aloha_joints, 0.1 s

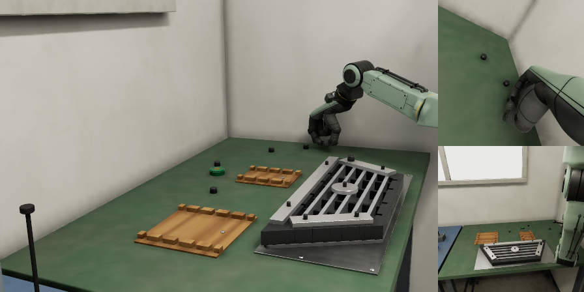R joints 37 15 93 -4 -71 6, 562 -358 15, -1 -1 -100, 73 -68 0, 3, tips 23 39 128, 24 70 130, 8 52 82, -13 48 73. Torso joints 726. Base. Camera 387 1175 417, 31 -92 -25, -95 -31 -4
[0.647, 0.256, 1.624, -0.074, -1.238, 0.104, 0.03, 0.023, 0.039, 0.128, 0.024, 0.070, 0.130, 0.008, 0.052, 0.082, -0.013, 0.048, 0.073, 0.726, 0.000, 0.000, 0.000]

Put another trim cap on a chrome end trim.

[0.654, 0.210, 1.768, 0.009, -1.331, -0.026, 0.00, 0.024, 0.046, 0.125, 0.026, 0.062, 0.127, 0.008, 0.052, 0.078, -0.013, 0.049, 0.071, 0.726, 0.000, 0.000, 0.000]
